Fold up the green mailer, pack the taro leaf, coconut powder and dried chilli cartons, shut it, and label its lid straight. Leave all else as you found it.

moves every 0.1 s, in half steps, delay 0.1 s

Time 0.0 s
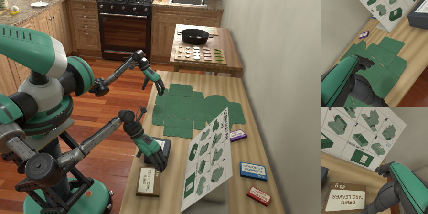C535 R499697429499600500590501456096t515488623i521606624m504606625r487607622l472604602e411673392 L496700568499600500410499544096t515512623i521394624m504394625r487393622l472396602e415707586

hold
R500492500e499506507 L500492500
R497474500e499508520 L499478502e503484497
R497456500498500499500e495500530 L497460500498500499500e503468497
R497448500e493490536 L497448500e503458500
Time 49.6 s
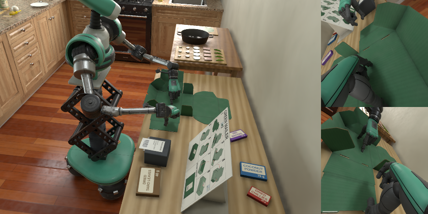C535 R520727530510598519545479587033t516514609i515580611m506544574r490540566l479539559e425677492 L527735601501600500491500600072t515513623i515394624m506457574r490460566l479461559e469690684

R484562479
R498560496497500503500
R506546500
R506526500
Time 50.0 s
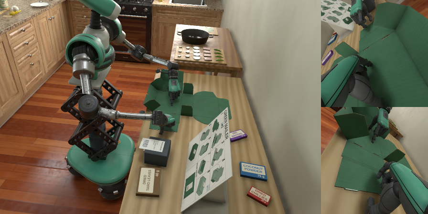C535 R517737527508598516545482588033t516514608i515580611m506544574r490540566l479539559e424680494 L527735601501600500491500600072t515512623i515394624m506457574r490460566l479461559e469690684

Lt499485503
Rt499498502
hold
R503514503t499498503
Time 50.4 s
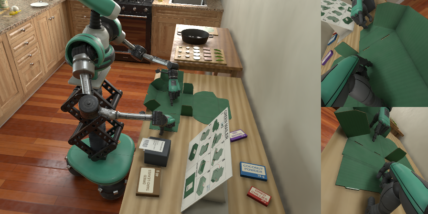C535 R517738527508599515545483588033t516515608i515580611m506544574r490540566l479539559e425680494 L527735601501600500491500600072t515513623i515394624m506457574r490460566l479461559e469690684

R504514511497498503500t499497503 Li501506502
R503514521495498503500
R504514529495498503500t500498503
R504514529496500505500e509500502
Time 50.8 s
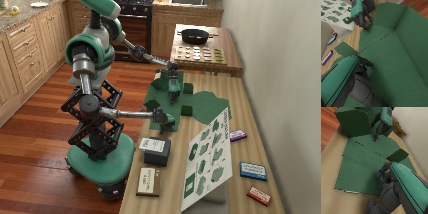C535 R517738530507599510544488589034t513513609i515580611m506544574r490540566l479539559e425679494 L527735601501600500491500600072t515513623i515394624m506457574r490460566l479461559e469690684

R503512521503500503500 Lt499485504i501506502
R504510508513498498500t503499502
R503500503518498494500 Li501507502
R501488498522500492500t504501501
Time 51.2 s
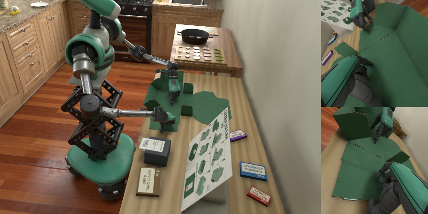C535 R517737532507599513544485589036t513512610i515580611m506544574r490540566l479539559e426679494 L527735601501600500491500600072t515512623i515394624m506457574r490460566l479461559e469690684

R500474500529500488500
R502462504534500484500t504502500
R502458510530500486500t504503499
R503460518525500489500t504504498
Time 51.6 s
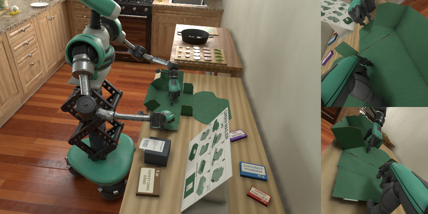C535 R517729533518592534541461583038t514510612i515580611m506544574r490540566l479539559e421681494 L527735601501600500491500600072t515513623i515395624m506457574r490460566l479461559e469690684

R504464527523500491500t504505498
R505470531522500492500t504506497
R506482536515500494500
R506492539510500498500t505504498
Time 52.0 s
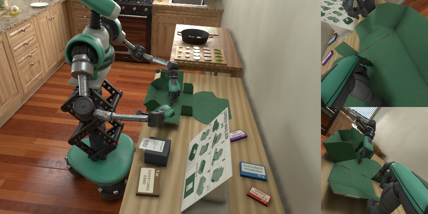C535 R517721536523586545538449577034t515513609i515580611m506544574r490540566l479539559e419682494 L527735601501600500491501600072t515513623i515395624m506457574r490460566l479461559e469690684

R506500542e502506504 L500530503503502503500
R507510538502500501500t503499502
R505518504492506506500t503497503
R501528464484510513500t502495504 Lt499486503
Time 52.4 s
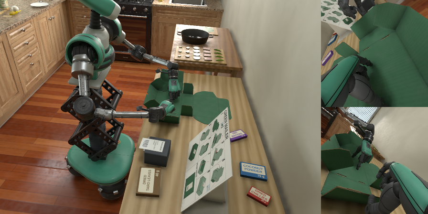C535 R518719541523587544539451578028t517519606i515580611m506544574r490540566l479539559e419681493 L527735601501600500491500600072t515513623i515394623m506457574r490460566l479461559e469690684

R501546446481510513500t502494504
R501560449482508511500t502495503
R500568466488504508500t500497502 Li501508502
R503566484492502504500t498500500 Li501509502
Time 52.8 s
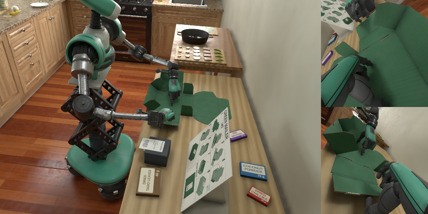C535 R517728531518593532547463580034t518513610i515580611m506544574r490540566l479539559e419679492 L527735601501600500491500600073t516513623i515394623m506457574r490460566l479461559e469690684

R505544494t497501499 Li501510503
R504518498 Li501512503
R503506500499500502500 Li501514504
Li501515504
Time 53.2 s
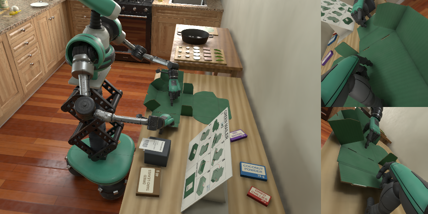C535 R517735530518594529548466581033t516514609i515580611m506544574r490540566l479539559e419682494 L527735601501600500491500600073t515513623i515394623m506457574r490460566l479461559e469690684

Rt499499500 Lt498485504
Lt498484504
hold
hold
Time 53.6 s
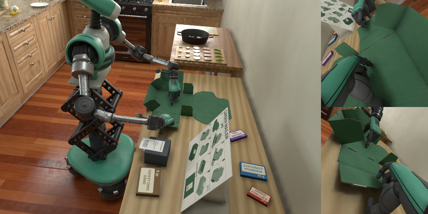C535 R517736530517594529548466581034t515513609i515580611m506544574r490540566l479539559e420682494 L527735601501600499491501600072t515513623i515395624m506457574r490460566l479461559e469690684

Rt499499500
hold
R506504502 Lt498483503
R508502525
R510500547503498500500e506502502
R507482553510492495500e506506505 Lt498483504
R505458549516486490500t501500501e505508507 Lt498484504
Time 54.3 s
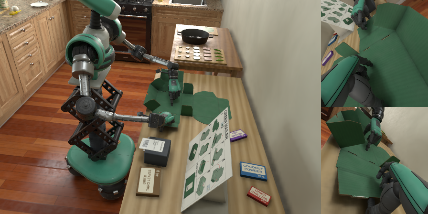C535 R518734538518593532545463581034t514513609i515580611m506544574r490540566l479539559e421682494 L527735601501600499491501600073t515513622i515395624m506457574r490460566l479461559e469690684

R504444545518490491500 Lt497486503
R507438545515496494500t501501500 Lt497487503
R507440548
R510442553496500502500t501501499
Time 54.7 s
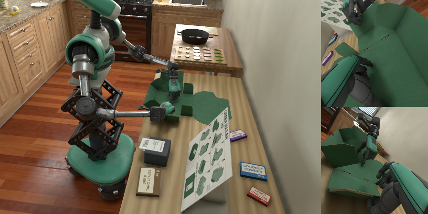C535 R518720548521588542539453579035t515513610i515580611m506544574r490540566l479539559e421682494 L527735601501600499491501600073t515514622i515396624m506457574r490460566l479461559e469690684

R511448564484500510500
R515458575477500515500 Li501513503
R515474584473502516500t503504499
R517492588473502516500t505506499r500499499
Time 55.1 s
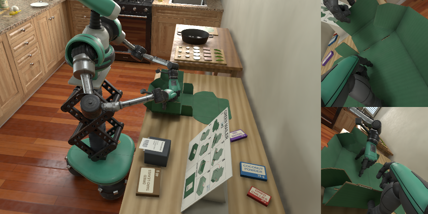C535 R520710561514596526542471586039t511508610i515580611m506544574r490542567l479539559e431677494 L527735601501600499491501600073t514514622i515396624m506457574r490460566l479461559e469690684

R517510591474502515500t506508498r500498499 Lt498487503
R517522582481504513500t508509498
R510522522503504505500t509510497
R500514450527502496500t509511497
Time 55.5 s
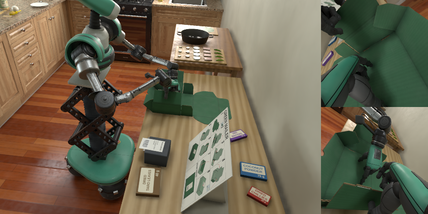C535 R521707575508599509542488590038t511509610i515580611m506544574r490542565l478539558e443677500 L527735601501600499491501600073t514514622i514396624m506457574r490460566l479461559e469690684

R494502411537502490500t509510496r500497500 Lt499488503i503513503
R493486410537502490500
R494456424529502493500r500497500l501500502
R502436436517500496500t500501500l500500501e474470475 Lt498488503i501513503
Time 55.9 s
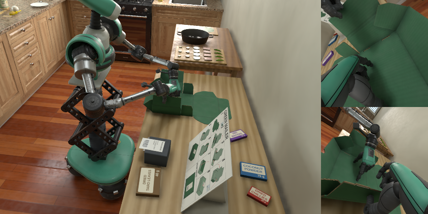C535 R520704559516594531541465584029t520518607i515580611m506544574r490539565l479539559e430676493 L527735601501600499491501600073t515514622i516396624m506457574r490460566l479461559e469690684

R532450456502490501500t496496502r500501501
R559472477492480506500t495494503
R548490493492484506500t496495502 Lt498489503
hold
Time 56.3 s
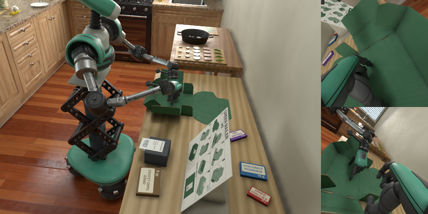C535 R527694551512594532533465588033t516514609i515580611m506544574r490540566l478539560e437673494 L527735601501600499491501600073t516515622i516396624m506457574r490460566l479461559e469690684

R504502498t499499500
hold
hold
Rt500498503i500503504m500500504r500500501
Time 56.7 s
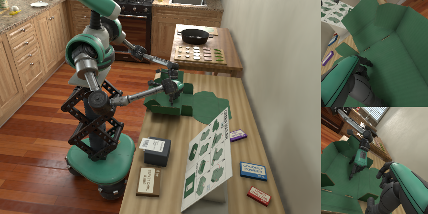C535 R527694551512594532533466588034t516514609i515580611m506544574r490540566l478539560e438673494 L527735601501600499491501600073t515514622i515396624m506457574r490460566l479461559e469690684

Rt503492510i501511512m499501520r500498511l501499503
Rt500483514i503520514m498522542r498513541l501499524 Lt497489502
Rt500478510i504518509m498555545r497540554l497523545
Rt498483504i505513502m499554530r497565542l491557541
